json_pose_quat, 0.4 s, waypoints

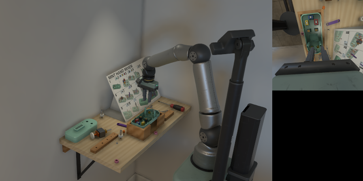R 490 -143 178, 0 0 -100, 100 -1 0, 22. Base. Camera -376 1331 1080, 48 -75 -44, -83 -55 4
{"arm": {"position": [0.490, -0.143, 0.178], "rotation": [0.002, 0.711, 0.703, 0.001], "gripper": 0.022}, "base": [0.000, 0.000, 0.000]}

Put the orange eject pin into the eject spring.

{"arm": {"position": [0.516, -0.052, 0.198], "rotation": [0.000, 0.711, 0.703, -0.003], "gripper": 0.025}}
